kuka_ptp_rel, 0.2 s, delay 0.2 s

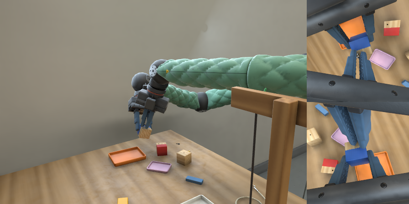R joints 48 55 -30 97 95 -81 -63, 832 -388 123, 27 62 -74, 95 -7 29, 39. L joints 100 -4 -95 71 88 -71 -52, 837 -357 150, 27 -21 -94, -73 59 -34, 8. Torso joints 537. Camera 1170 443 467, -41 -88 -26, -90 43 -5

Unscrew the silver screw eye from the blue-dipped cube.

R: PTP_REL {A1 -0.67, A2 0.34, A3 0.37, A4 0.72, A5 -0.59, A6 1.44, A7 1.33}
R: GRIP(29.2)
L: PTP_REL {A1 0.12, A2 -0.16, A3 -0.04, A4 -0.26, A5 0.21, A6 -0.28, A7 23.80}
L: GRIP(0.4)
